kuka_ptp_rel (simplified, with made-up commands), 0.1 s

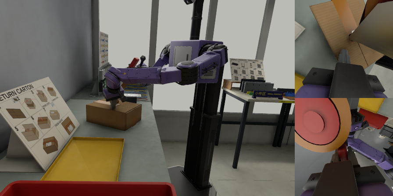R joints 27 27 128 122 -15 36 0, 510 62 297, 74 67 1, -56 62 -55, 26. L joints 72 28 99 66 -50 -85 -25, 583 70 122, -10 -51 -85, -98 -10 18, 0. Torso joints 822. Base. Camera 825 1062 438, -39 -88 -25, -92 39 5

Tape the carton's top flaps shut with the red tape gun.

R: PTP_REL {A1 -0.63, A2 -1.87, A3 -1.29, A4 0.13, A5 -3.31, A6 2.25, A7 -1.19}
R: GRIP(16.2)
